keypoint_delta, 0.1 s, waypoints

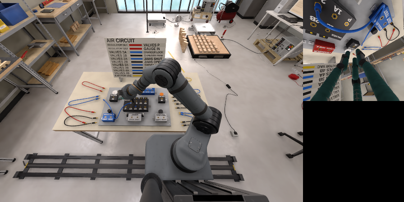R -248 666 474, -58 75 32, -26 20 -94, 24. Base. Head 0 57. Camera 816, 0 84 54, 100 0 0

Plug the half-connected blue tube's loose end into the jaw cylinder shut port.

R477504506505499507489488512 B500500500
